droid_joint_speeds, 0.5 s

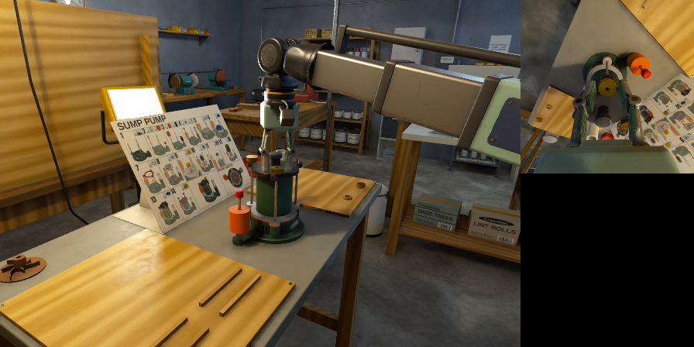R joints 12 101 112 112 0 -100 -143, 708 -145 184, 0 0 -100, 76 65 0, 37. Torso joints 666. Base. Camera 372 487 406, 49 -81 -32, -86 -52 2

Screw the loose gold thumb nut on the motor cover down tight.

[0.00, 0.00, 0.000, 0.000, 0.00, 0.00, -0.01, 1.00, 0.000, 0.000, 0.000, 0.000]
